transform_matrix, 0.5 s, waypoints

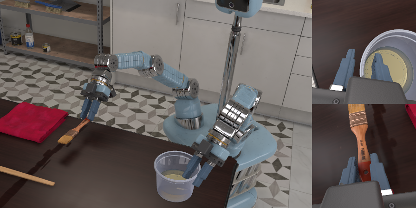R 733 82 863, 58 49 -64, 54 -83 -15, 23. L 606 557 886, 66 11 -74, 17 -99 0, 31. Camera 1167 1183 1625, -48 -71 -51, -85 52 6
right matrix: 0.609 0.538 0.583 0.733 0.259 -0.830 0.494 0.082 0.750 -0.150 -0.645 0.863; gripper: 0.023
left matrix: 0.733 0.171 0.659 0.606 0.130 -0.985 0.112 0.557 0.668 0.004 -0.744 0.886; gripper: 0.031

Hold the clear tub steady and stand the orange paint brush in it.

right matrix: 0.805 0.367 0.466 0.664 0.004 -0.789 0.614 0.125 0.593 -0.492 -0.637 0.916; gripper: 0.017
left matrix: 0.734 0.171 0.658 0.607 0.128 -0.985 0.113 0.557 0.667 0.001 -0.745 0.886; gripper: 0.025
